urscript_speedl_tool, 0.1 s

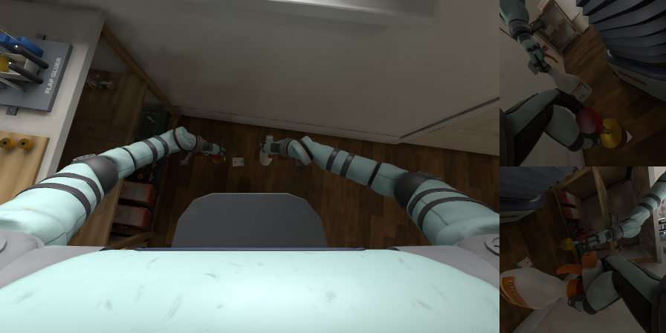R 79 740 212, 0 90 43, -100 0 0, 25, tips 12 20 104, 18 58 106, 3 56 105. L -150 811 192, 0 100 0, -100 0 0, 44, tips 13 -11 104, 17 -68 105, 4 -68 105. Base. Head 0 62. Camera 1174, 0 99 17, 100 0 0

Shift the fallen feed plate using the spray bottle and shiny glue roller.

speedl(in_tool([0.004, 0.002, 0.000, 0.00, 0.00, 0.00]), a=5) # right
rq_move(223) # right
set_thumb([0.000, 0.000, 0.000]) # right
set_index([0.000, 0.000, 0.000]) # right
set_middle([0.000, 0.000, 0.000]) # right
speedl(in_tool([0.000, 0.001, 0.006, 0.00, 0.00, 0.00]), a=5) # left
rq_move(162) # left
set_thumb([0.000, 0.000, 0.000]) # left
set_index([0.000, 0.000, 0.000]) # left
set_middle([0.000, 0.000, 0.000]) # left
set_base([0.000, 0.000, 0.00])
set_head([0.00, 0.00])
